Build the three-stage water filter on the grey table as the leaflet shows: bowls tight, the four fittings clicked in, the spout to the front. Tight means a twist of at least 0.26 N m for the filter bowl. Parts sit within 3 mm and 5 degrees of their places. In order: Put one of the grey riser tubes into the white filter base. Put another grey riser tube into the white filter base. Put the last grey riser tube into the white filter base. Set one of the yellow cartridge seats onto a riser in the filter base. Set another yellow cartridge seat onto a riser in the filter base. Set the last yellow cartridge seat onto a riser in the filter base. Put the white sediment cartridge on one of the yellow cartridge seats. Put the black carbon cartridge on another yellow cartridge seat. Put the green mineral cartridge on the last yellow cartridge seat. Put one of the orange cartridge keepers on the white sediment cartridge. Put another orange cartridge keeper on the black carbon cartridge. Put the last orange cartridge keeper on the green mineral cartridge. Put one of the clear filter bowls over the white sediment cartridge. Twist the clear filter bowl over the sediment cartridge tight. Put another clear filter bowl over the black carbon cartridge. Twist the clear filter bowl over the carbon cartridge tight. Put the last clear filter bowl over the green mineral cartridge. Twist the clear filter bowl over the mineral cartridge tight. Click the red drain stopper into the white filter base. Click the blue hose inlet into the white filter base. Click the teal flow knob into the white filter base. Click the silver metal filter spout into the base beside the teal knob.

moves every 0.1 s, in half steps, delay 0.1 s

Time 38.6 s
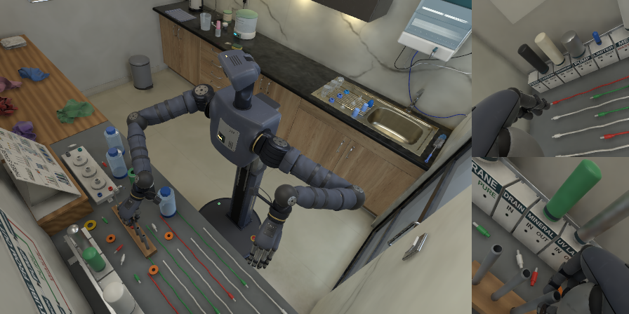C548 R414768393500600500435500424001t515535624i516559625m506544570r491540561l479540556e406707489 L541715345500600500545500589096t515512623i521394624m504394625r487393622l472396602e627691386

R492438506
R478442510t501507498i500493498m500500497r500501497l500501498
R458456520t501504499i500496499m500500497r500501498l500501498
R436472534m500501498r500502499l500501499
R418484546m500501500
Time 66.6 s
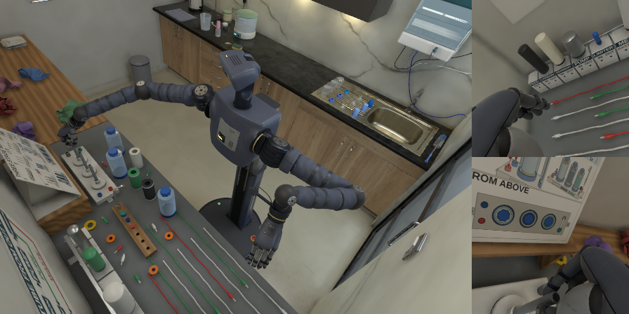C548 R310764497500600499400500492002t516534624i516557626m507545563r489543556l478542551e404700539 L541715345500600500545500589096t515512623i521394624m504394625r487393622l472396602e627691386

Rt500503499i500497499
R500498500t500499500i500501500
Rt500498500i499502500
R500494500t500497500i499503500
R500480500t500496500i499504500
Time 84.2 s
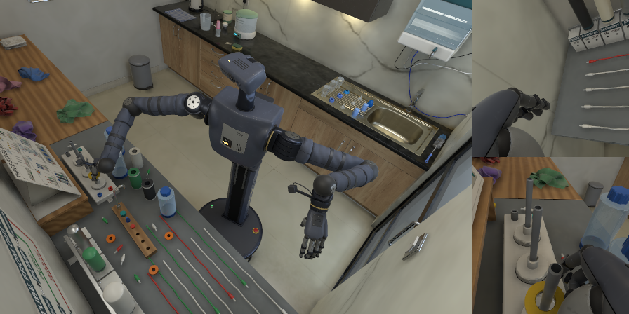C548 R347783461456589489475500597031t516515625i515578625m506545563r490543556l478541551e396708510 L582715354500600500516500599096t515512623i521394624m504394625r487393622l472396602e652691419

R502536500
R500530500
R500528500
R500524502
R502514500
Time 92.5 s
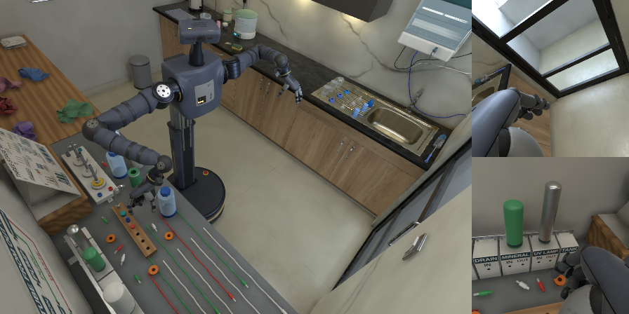C548 R420745401509589456402500480045t515505624i515588626m506544574r490540566l479539560e369690458 L592715579500600500411500546096t515512623i521394624m504394625r487393622l472396602e552691665

B437500499
B440500499
B443500500
B448500500
B453500500
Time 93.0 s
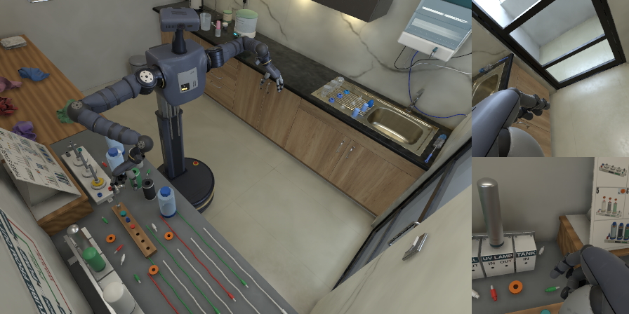C548 R399745423509589456402500480045t515505624i515588626m506544574r490540566l479539560e347690482 L572715601500600500411500546096t515512623i521394624m504394625r487393622l472396602e530691689

B458500500
B463500500
B469500500
B475500500
B482500500
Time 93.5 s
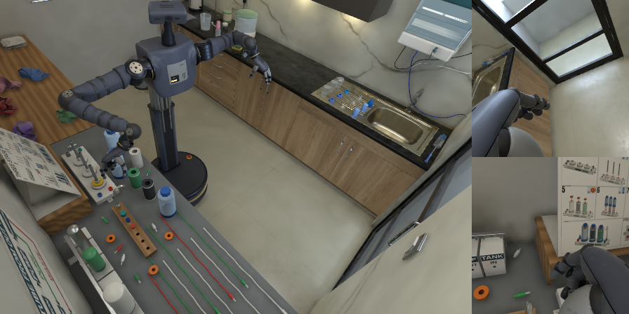C548 R385745438509589456402500480045t515505624i515588626m506544574r490540566l479539560e334690496 L558715616500600500411500546096t515512623i521394624m504394625r487393622l472396602e517691703

B488500500
hold
B499500496
B501500487
B500500476
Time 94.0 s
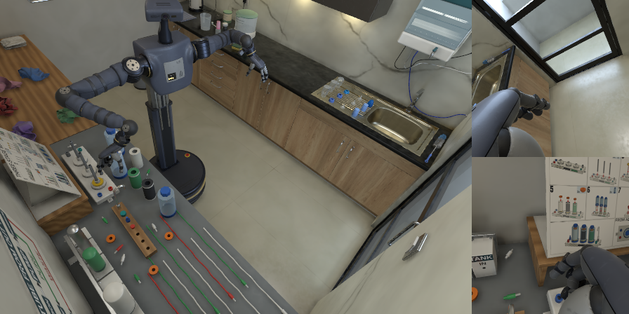C548 R380745441508589456402500482045t515505624i515588626m506544574r490540566l479539560e330690500 L555715616500600500412500547096t515512623i521394624m504394625r487393622l472396602e516691703

R496500500 L498500498 B500500465
B500500456
B500500447
R498500500 L500500498 B500500440
L500500498 B500500433
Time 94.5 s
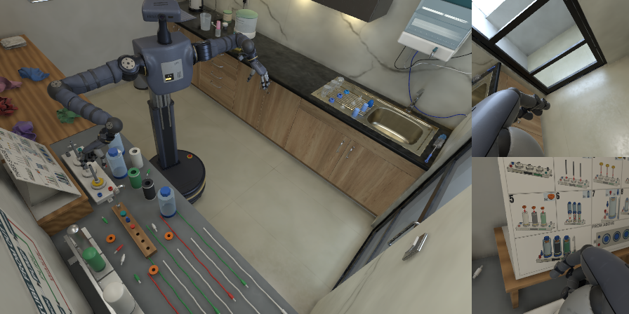C548 R353745449501589455400500497045t515505624i515588626m506544574r490540566l479539560e311690517 L554715595500600500420500560096t515512623i521394624m504394625r487393622l472396602e531691684

B500500428
L498498500 B500500425
R498500502 B500500423
B500500422
L500500500 B500500423
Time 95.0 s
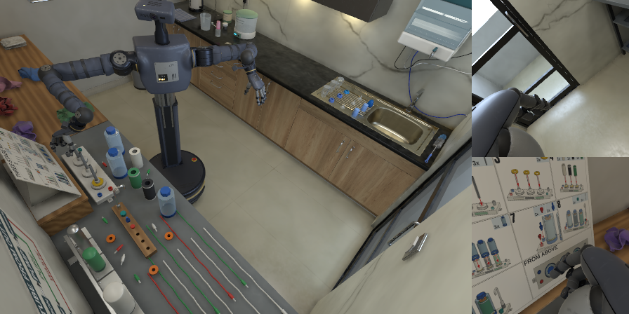C548 R306745476487589457404500528045t515505624i515588626m506544574r490540566l479539560e288689551 L542715552500600500443500582096t515512623i521394624m504394625r487393622l472396602e547691647

B500500425
R500500500 B500500429
B500500435
B500500442
B500500450
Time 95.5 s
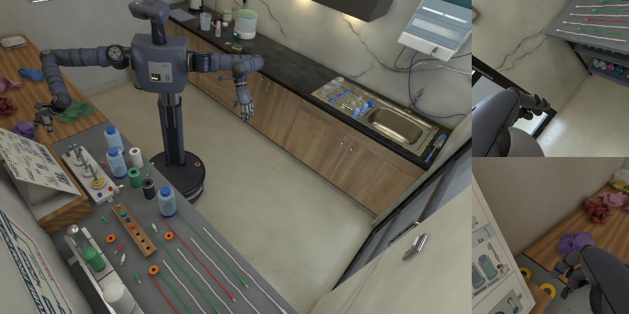C548 R276745506477589461414500550045t515505624i515588626m506544574r490540566l479539560e277689586 L524715523500600500464500593096t515512623i521394624m504394625r487393622l472396602e552691612

R502500498 B500500459
L502500502 B500500468
R502498498 B500500478
B500500489
R502500498 L504500502
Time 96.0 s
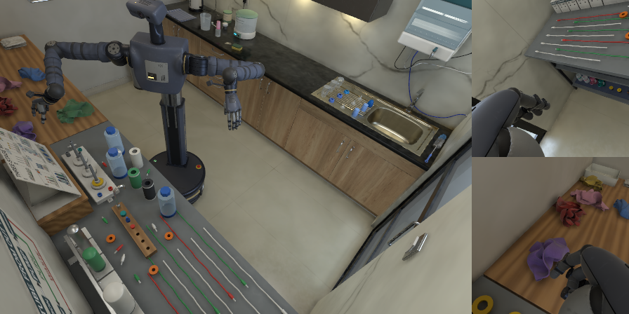C548 R264745525473589464421500561045t515505624i515588626m506544574r490540566l479539560e275690601 L512715510500600500476500597096t515512623i521394624m504394625r487393622l472396602e551691597

hold
hold
hold
R500500500
hold
hold
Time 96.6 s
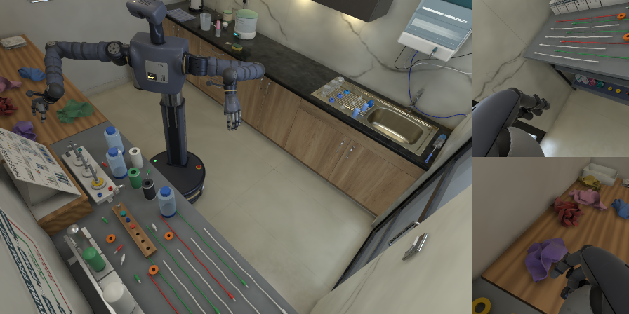C548 R264745524472589465421500561045t515505624i515588626m506544574r490540566l479539560e275690600 L512715511500600500476500597096t515512623i521394624m504394625r487393622l472396602e551691598

R496516498500496500500
R492534496500490500500
R486558492500482500500
R480578490500476500500
R476592488500474500500
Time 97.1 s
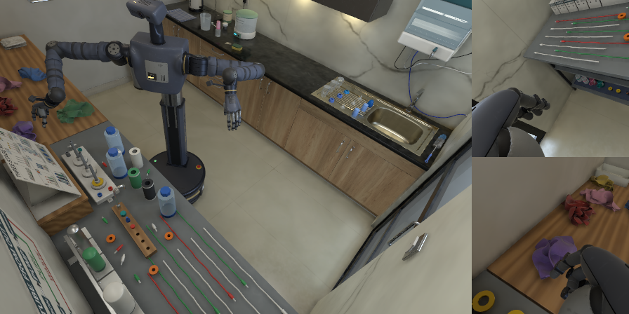C548 R261760522478589461413500549045t515505624i515588626m506544574r490540566l479539560e275691601 L512715511500600500476500597096t515512623i521394624m504394625r487393622l472396602e551691598

R476598486500472498500
R476600486500470498500
R476600488500470500500
R478596488500472500500
R480588490500476500500
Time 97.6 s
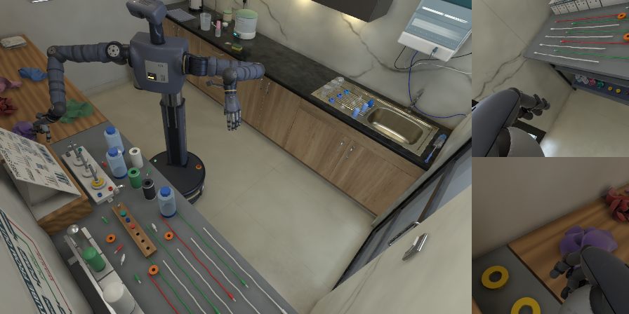C548 R255787518490590457403500524045t515505624i515588626m506544574r490540566l479539560e275697598 L512715511500600500476500597096t515512623i521394624m504394625r487393622l472396602e551691598

R488572494500484500500
R494554496500492500500
R498530498
hold
hold
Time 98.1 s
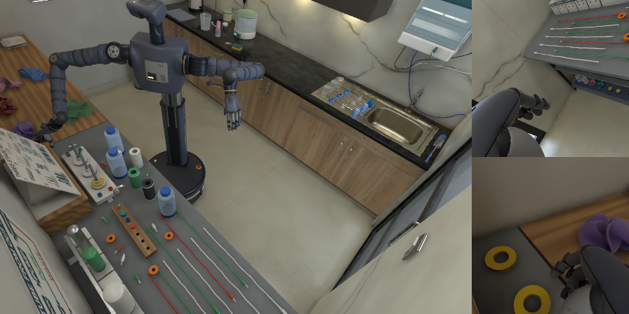C548 R254797517492590457402500518045t515505624i515588626m506544574r490540566l479539560e277703595 L512715511500600500476500597096t515512623i521394624m504394625r487393622l472396602e551691598

hold
R498508494
R494520488
R494524486
R496524488e506516480
R500524488
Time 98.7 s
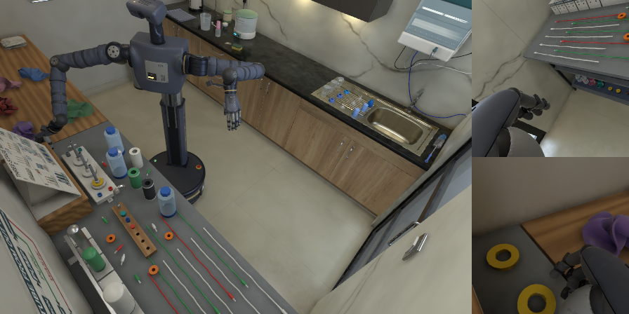C548 R253801515492590457402500518045t515505624i515588626m506544574r490540566l479539560e278707592 L512715510500600500476500597096t515512623i521394624m504394625r487393622l472396602e551691598

R498520488498500502500
R500512494
R500502500500500500500
R500502500
Rt499500500
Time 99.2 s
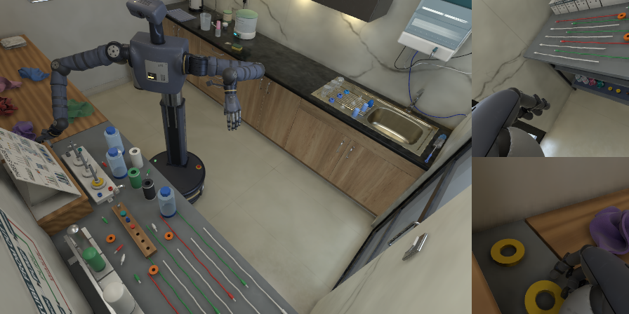C548 R252804513492590457402500518045t516505624i515588626m506544574r490540566l479539560e279709590 L512715511500600500476500597096t515512623i521394624m504394625r487393622l472396602e551691598

Rt499504500i500497500
Ri500496500
Ri500496500
Rt500504500i500496500
Ri500496500
Rt500504500i500496500
Rt499504500i500495500
Rt499504500
R500502498t499504500i500495500
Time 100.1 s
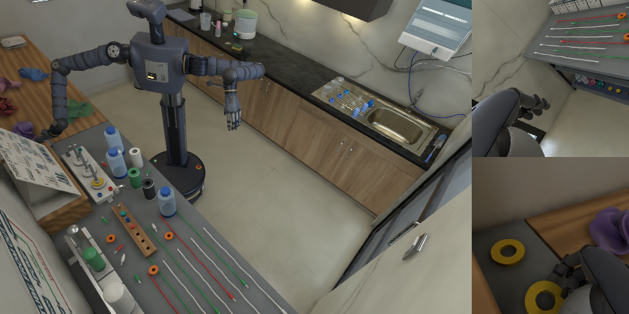C548 R252804513492590457402500518035t516511624i515579626m506544574r490540566l479539560e279709590 L512715511500600500476500597096t515512623i521394624m504394625r487393622l472396602e551691598

Rt499504500i499495500
Rt499504500i499495500
Rt500501500i500498500
Rt500505500i501494499r500500499l500500499
Rt500510499i501490498m500500497r500500497l500500497
R500498500t500512499i501489498l501500497
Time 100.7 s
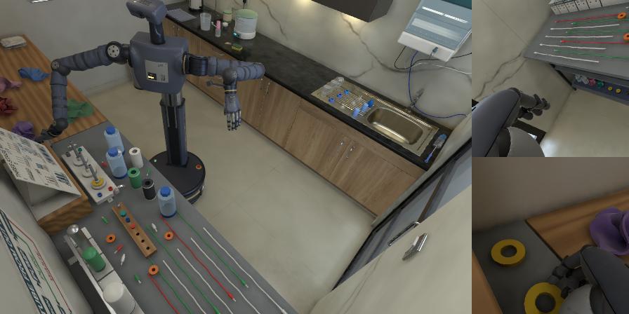C548 R252804513492590457402500518032t516512625i515575625m506544573r490540565l479539559e279709590 L512715511500600500476500597096t515512623i521394624m504394625r487393622l472396602e551691598

R500480500m500500497r500500497
R500456500t500513498i501489498m500500497r500500497l501501497
R504426502m500500497
R512404502m500500497r500500497l500500498
R518392504500498500500m500500497r500500497l500500498
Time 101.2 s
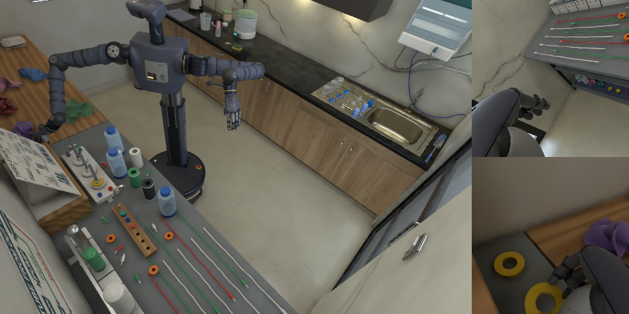C548 R254789513492590457402500518031t515513624i515575625m506544568r490540560l479540555e276701595 L512715510500600500476500597096t515512623i521394624m504394625r487393622l472396602e551691598

R522394504500496500500
R532406504500496500500t501512499m500500497r500501498l500501498
R546420506500494500500
R568440510500492500500
R590458512500488500500m500501498r499501499l500501499
